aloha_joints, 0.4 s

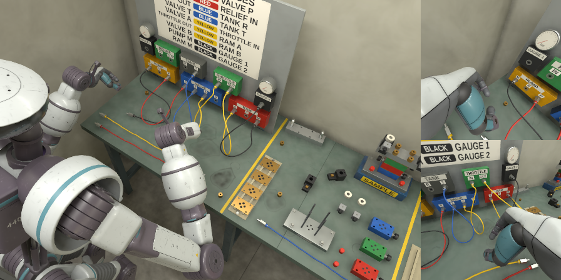R joints 37 33 -30 136 19 -95 91, 576 -96 960, 15 51 -85, 83 -53 -17, 15, tips 21 33 153, 23 83 155, 9 54 93. L joints 24 19 8 127 12 -87 80, 651 332 957, 50 -48 -72, -50 -84 20, 15, tips 24 -33 133, 26 -83 135, 9 -54 93. Torso joints 501. Base. Camera -68 -651 2067, 50 32 -80, 56 -83 2
[0.413, 0.326, 0.148, 2.225, 0.216, -1.518, 1.396, 0.13, 0.024, -0.033, 0.133, 0.026, -0.083, 0.135, 0.009, -0.054, 0.093, 0.649, 0.583, -0.516, 2.367, 0.333, -1.665, 1.587, 0.13, 0.021, 0.033, 0.153, 0.023, 0.083, 0.155, 0.009, 0.054, 0.093, 0.501, 0.000, 0.000, 0.000]

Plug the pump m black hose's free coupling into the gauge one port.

[0.387, 0.414, 0.030, 2.265, 0.104, -1.475, 1.276, 0.13, 0.024, -0.033, 0.133, 0.026, -0.083, 0.135, 0.009, -0.054, 0.094, 0.660, 0.460, -0.423, 2.293, 0.518, -1.765, 1.702, 0.12, 0.022, 0.033, 0.153, 0.023, 0.083, 0.155, 0.009, 0.054, 0.092, 0.501, 0.000, 0.000, 0.001]
